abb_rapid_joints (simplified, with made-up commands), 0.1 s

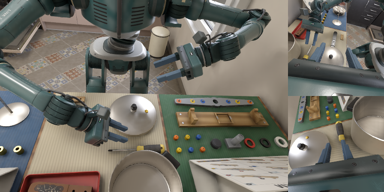R joints 67 34 -84 93 -73 42 -48, 470 22 92, 1 79 -62, 100 -2 0, 30. L joints 73 79 -74 130 -44 49 -58, 334 131 252, 0 -88 -48, -100 0 0, 60. Torso joints 410. Base. Camera 725 3 584, -64 16 -75, 8 99 13
T_ROB_R: MoveAbsJ [67.3,34.2,-84.4,93.0,-73.0,41.8,-48.2], v10, fine, tool0;
T_ROB_R: g_MoveTo 30.2;
T_ROB_L: MoveAbsJ [73.4,79.3,-74.2,129.7,-44.3,48.7,-58.2], v10, fine, tool0;
T_ROB_L: g_MoveTo 60.3;
Set_torso [409.5];
Set_base [0.0,0.0,0.0];

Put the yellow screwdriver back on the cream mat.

T_ROB_R: MoveAbsJ [70.4,40.5,-84.8,102.6,-73.6,42.0,-42.9], v400, fine, tool0;
T_ROB_L: MoveAbsJ [73.4,79.3,-74.3,129.7,-44.4,48.7,-58.3], v10, fine, tool0;
Set_base [0.1,0.0,0.0];
